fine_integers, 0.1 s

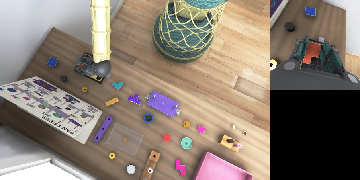R 767 -541 846, -13 -65 -75, -98 19 0, 46. Camera 1055 -162 1933, -21 -6 -98, -28 96 0
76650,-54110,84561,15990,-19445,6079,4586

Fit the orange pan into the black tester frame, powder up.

76787,-54352,84510,15994,-19454,6100,3727
